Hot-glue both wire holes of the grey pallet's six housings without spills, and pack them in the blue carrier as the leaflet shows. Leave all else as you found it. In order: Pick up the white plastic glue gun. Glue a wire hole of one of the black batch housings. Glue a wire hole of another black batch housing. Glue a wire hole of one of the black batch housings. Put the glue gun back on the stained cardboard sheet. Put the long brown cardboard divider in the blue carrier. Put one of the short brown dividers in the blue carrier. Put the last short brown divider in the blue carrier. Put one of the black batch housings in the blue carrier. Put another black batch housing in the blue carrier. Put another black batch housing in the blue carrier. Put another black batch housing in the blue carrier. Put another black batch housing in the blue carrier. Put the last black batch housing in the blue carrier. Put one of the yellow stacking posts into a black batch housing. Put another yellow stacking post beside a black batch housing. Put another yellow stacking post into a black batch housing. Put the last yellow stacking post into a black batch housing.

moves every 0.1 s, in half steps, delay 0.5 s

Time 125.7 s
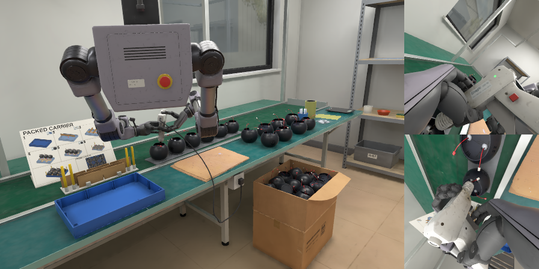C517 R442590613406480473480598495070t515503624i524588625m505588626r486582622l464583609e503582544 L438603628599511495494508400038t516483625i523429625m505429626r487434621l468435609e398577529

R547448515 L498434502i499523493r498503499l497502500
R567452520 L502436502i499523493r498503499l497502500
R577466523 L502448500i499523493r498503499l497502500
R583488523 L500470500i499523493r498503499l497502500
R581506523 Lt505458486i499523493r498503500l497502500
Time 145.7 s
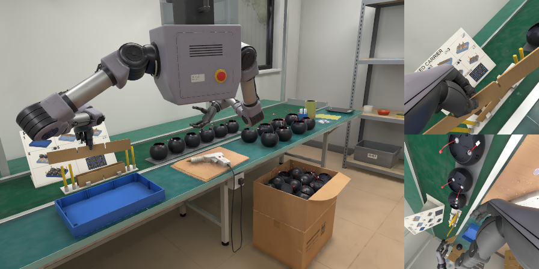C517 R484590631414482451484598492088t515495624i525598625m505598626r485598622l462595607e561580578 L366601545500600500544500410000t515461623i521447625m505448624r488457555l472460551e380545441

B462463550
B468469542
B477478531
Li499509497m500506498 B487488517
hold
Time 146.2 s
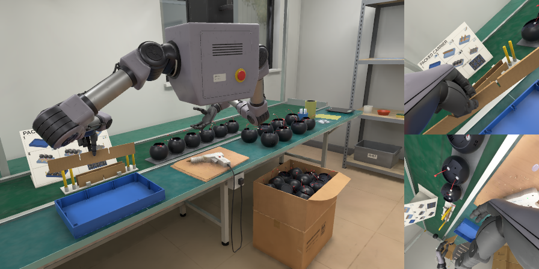C517 R486590621422482441485598490088t515495624i525598625m505598626r485598622l462595607e569580580 L380601521500600500555500416000t515461623i521447625m505448624r488457555l472460551e407545420

hold
hold
hold
hold
hold
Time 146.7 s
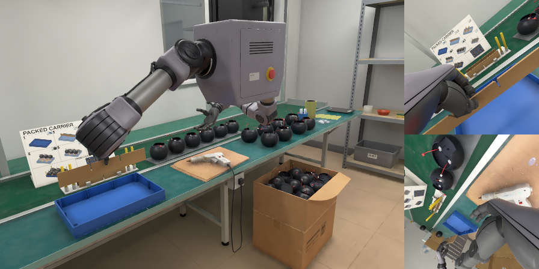C517 R491590612431482430487598488088t515495624i525598625m505598626r485598622l462595607e578580582 L400601498500600500566500425000t515461623i521447625m505448625r488457555l472460551e441545401

hold
L500528500504502502500
L500554498506504504500
L504566500508504506500
L500564500508506506500
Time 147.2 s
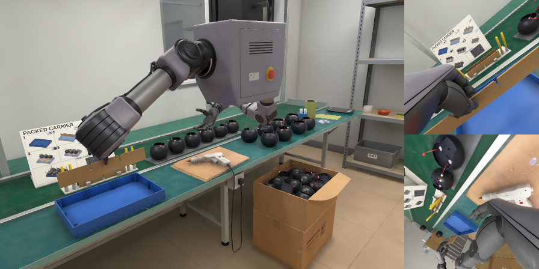C517 R490590613430482430487598488088t515495624i525598625m505598626r485598622l462595607e578580582 L399601498500600500566500425000t515461624i521447626m505448625r488457555l472460551e440545402

L498564500508506506500
L498558498508504506500
L500536498
L500514498
hold
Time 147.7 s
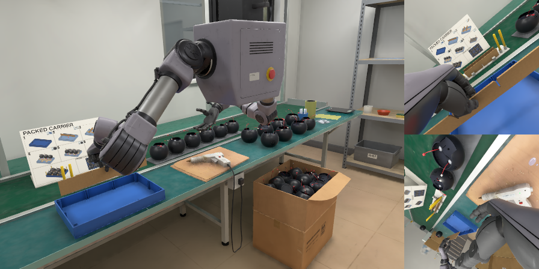C517 R490590613430482430487598488088t515495624i525598625m505598626r485598622l462595607e578580582 L399611498497600504564505424000t515461624i521447626m505448625r488457555l472460551e453560404

hold
hold
hold
L500498502
hold
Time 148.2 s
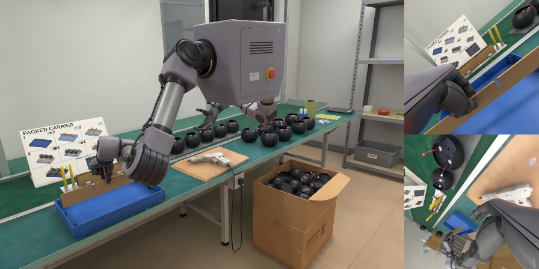C517 R490590613430482430487598488088t515495624i525598625m505598626r485598622l462595607e578580582 L399622498493599509561511422000t515461624i521447626m505448625r488457555l472460551e463569409

hold
hold
L498506500498502504500
L496512502496502506500
L498516502
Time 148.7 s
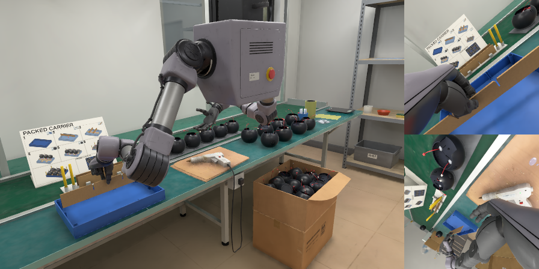C517 R490590613431482430486598488088t515495624i525598625m505598626r485598622l462595607e578580582 L399622498493599509561511422000t515461624i521447626m505448625r488457555l472460551e463569409

L498516500500500502500
L498518498
L500518500
L504512504
L506506504
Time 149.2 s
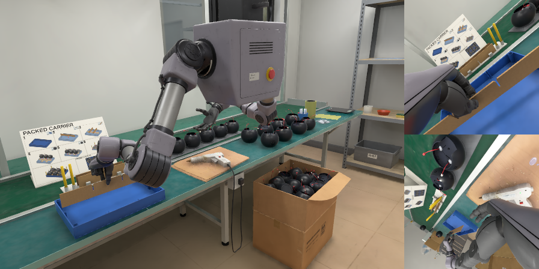C517 R490590612431482430486598488088t515495624i525598625m505598626r485598622l462595607e578580582 L398624499491599507561511421000t515461624i521447626m505448625r488457555l472460551e465571411

L502510502502500498500
L498516498504500494500
L498522498
L498526498
L500528500
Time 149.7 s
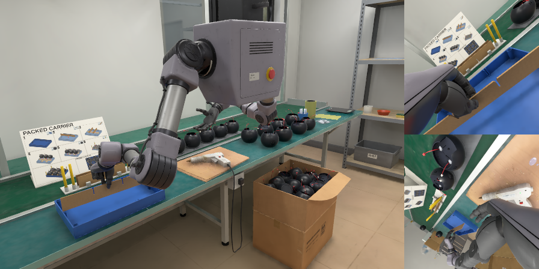C517 R490590613431482430486598488088t515495624i525598625m505598626r485598622l462595607e578580582 L398628499491599507561512421000t515461624i521447626m505448625r488457555l472460551e468574413

L500526500
L500526500
L500524500
L500514502
L500504500
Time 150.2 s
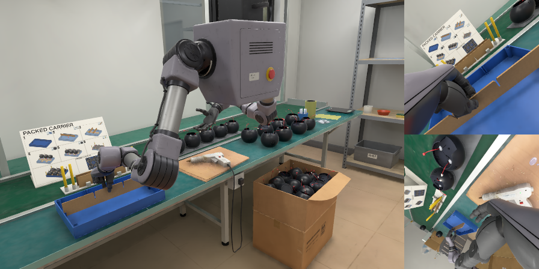C517 R490590612431482430486598488088t515495624i525598625m505598626r485598622l462595607e578580582 L398633499493599509561511421000t515461623i521447626m505448625r488457555l472460551e469576415

L500504500
hold
Lt502489496i499507497m500504497
Lt501496499i500502499m500502499
Lt500501500i500499500m500499500
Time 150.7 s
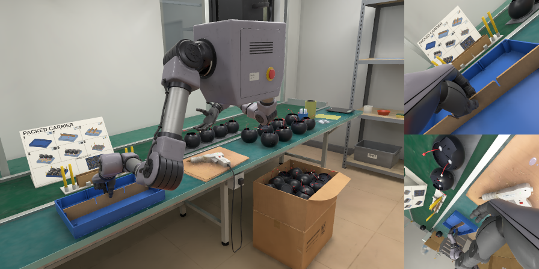C517 R490590612431482430486598488088t515495624i525598625m505598626r485598622l462595607e578580582 L398639499493599509561512421000t515461624i521448625m505448625r488457555l472460551e472578418

hold
L500502500i500499500m500499500
Lt500501500i500499500m500499500
Lt500503500i500497500m500497500
Lt500507500i501492500m500492500r500501503l500501503
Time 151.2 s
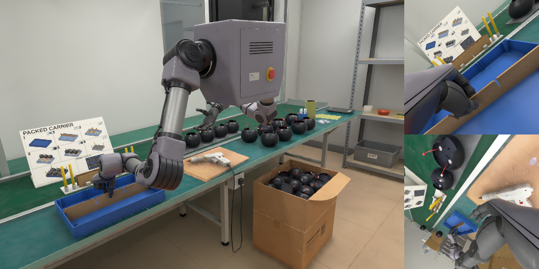C517 R490590612431482430486598488088t515495624i525598625m505598626r485598622l462595607e578580582 L398639499493599509561512421000t516461624i521447625m505448625r488457555l472460551e472578418

Lm500492500r500503506l501502505
Lt500503500r500503507l501502505
Lr500501506l500501505
Lr500500504l500500504
Lr500500503
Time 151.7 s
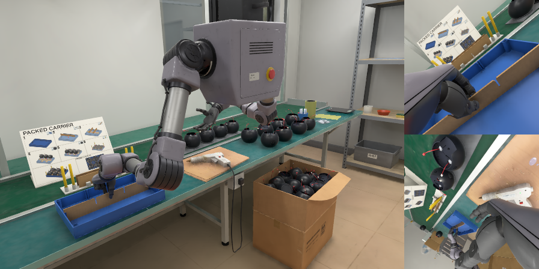C517 R490590613431482430486598488088t515495624i525598625m505598626r485598622l462595607e578580582 L398639499493599509561511421003t515464624i521445626m505446625r488457555l472460551e472579418

hold
hold
L498460502
L496424508
L480434527
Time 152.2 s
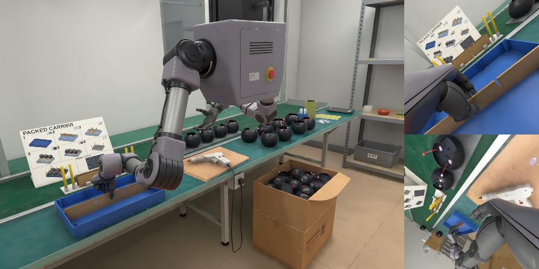C517 R490590613431482430486598488088t515495624i525598625m505598626r485598622l462595607e578580582 L398639499493599509561511421016t515469624i522438626m505438625r489460564l473463558e472578418

L467462550498498498500
L458486572496498496500
L451498581496498496500
L447502585496498498500
L447500585496496498500
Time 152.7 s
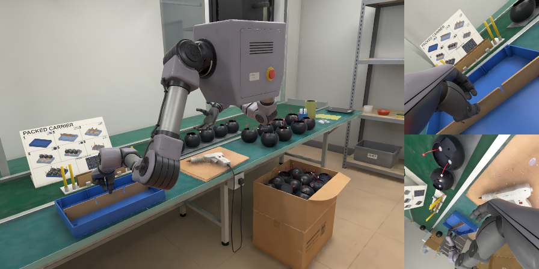C517 R490590613431482430487598488088t515495624i525598625m505598626r485598622l462595607e578580582 L398631500493599509561512421016t515469624i522438626m505438625r489460566l473462559e468575415

L449500585
L447502585496498498500
L449502581496498498500
L447502585496496500500
L447502585496496500500
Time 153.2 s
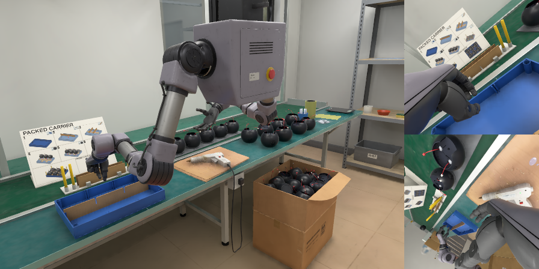C517 R490590612430482430486598488088t515495624i525598625m505598626r485598622l462595607e578580582 L386626518495600506562508422016t515469624i522438626m505438625r489460566l473462559e461586440

L447502583496498500500
L445502583496496500500
L449502577496496500500
L469500548
hold
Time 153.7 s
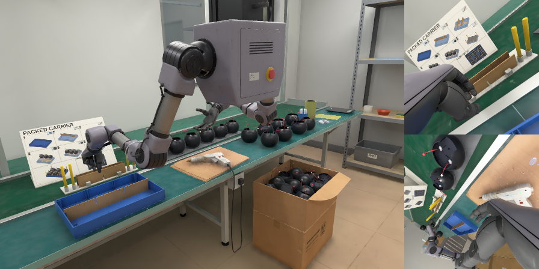C517 R490590612430482430486598488088t515495624i525598625m505598626r485598622l462595607e578580582 L371627541498600503565503424016t515469624i522438626m505438625r489460566l473462559e452585473

L500504496
hold
L498504500
L500520496
L504538492502498500500
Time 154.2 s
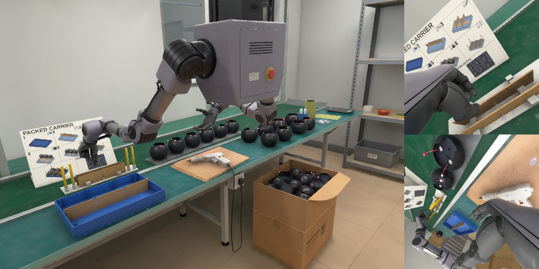C517 R490590613430482430486598488088t515495624i525598625m505598626r485598622l462595607e578580582 L359627561500600500566500425016t515469624i522438626m505438625r489460566l473462559e441571498

L504546494
L500542498i500503500m500501501
L498530502t500497501i499506500m500504501
L500520500i499506500m500505500
Lt500496500i499506499m500506499
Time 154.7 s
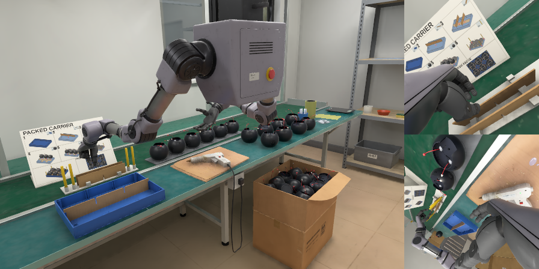C517 R490590613431482430486598488088t515495624i525598625m505598626r485598622l462595607e578580582 L359629561500600500566500425016t515469624i522438626m505438625r489460566l473462559e441571498

L500502500t500494500i499506500m500506500
Li500503500m500505500
Lt500495500i500500499m500501500
Lt500496500m500499499
Lt500494498i499507499m500505498
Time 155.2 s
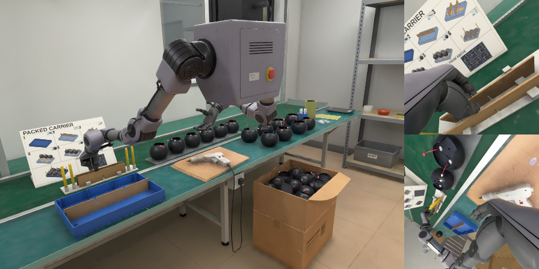C517 R490590613431482430486598488088t515495624i525598625m505598626r485598622l462595607e578580582 L359639560500600501567501426010t515467625i521443626m505441626r489460566l473462559e440570499

Lt501489495i499511497m500509496r500500497l500500498
L500492500t502484493i499514495m500511495
L500476498i499511495r500500497l500500497
L500444498t502481493i499507497m500506497r500500497
L500414498m500505498l500500498
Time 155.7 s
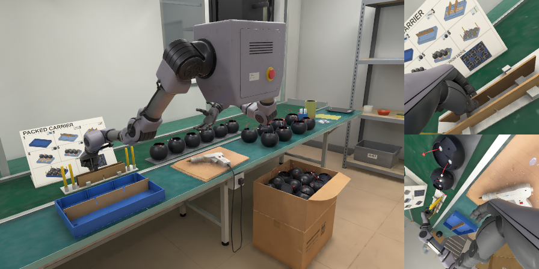C517 R490590613431482430486598488088t515495624i525598625m505598626r485598622l462595607e578580582 L359639560499600501567501426001t515462625i521445626m505445626r489460566l473462559e440570499

L500400500r500500497l500500498
L500400498500502498500
L505406484500512498500t503481493r500499497l500499498
L510422467498524498500
L517438447498536498500
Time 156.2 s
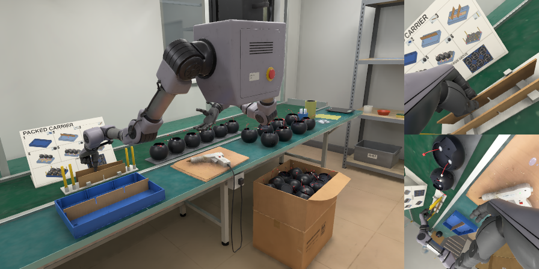C517 R490590613431482430487598488088t515495624i525598625m505598626r485598622l462595607e578580582 L359633560499600501567501426000t515463625i521450625m505449624r489460562l473462556e441571497

L522450433500546498500r500499499l500499498
L527454428500550500500
L527456426500552498500
L525468427500550498500t504481493r500499499l500499499
L525478427500550498500
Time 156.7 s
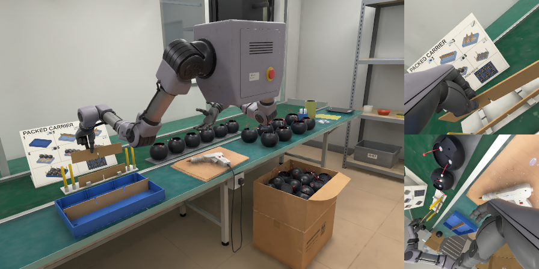C517 R490590613431482430486598488088t515495624i525598625m505598626r485598622l462595607e578580582 L360609558499600501562501422000t514462625i521450625m505449625r488459558l473462553e440573491

L527492428500550496500
L524506429500550496500
L522520429500550498500
L525534427500550498500
L525548427500548498500
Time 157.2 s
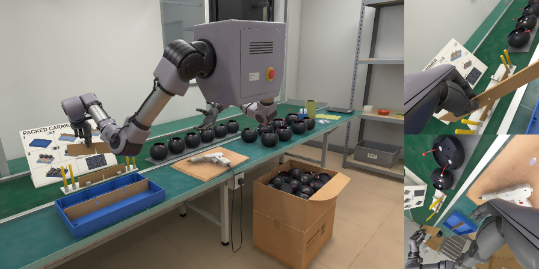C517 R490590613431482430486598488088t515495624i525598625m505598626r485598622l462595607e578580582 L367596538499600500520500402000t514462625i521450625m505449625r488458556l472460551e432573467

L525560427500548498500
L524568429500548498500
L524570431500546498500
L524570431500546500500
L522568435498544500500
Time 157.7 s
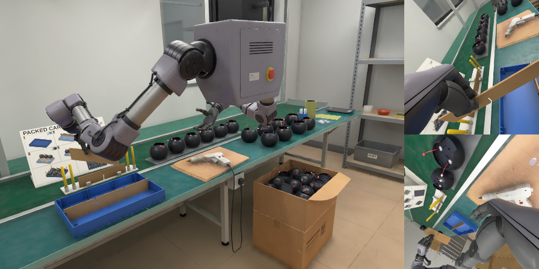C517 R490590613431482430486598488088t515495624i525598625m505598626r485598622l462595607e578580582 L375598518499600500473500404000t515462625i521450625m505449625r488457556l472460551e427566445

L514540461498528500500
L505512488
hold
hold
L498506506502492502500
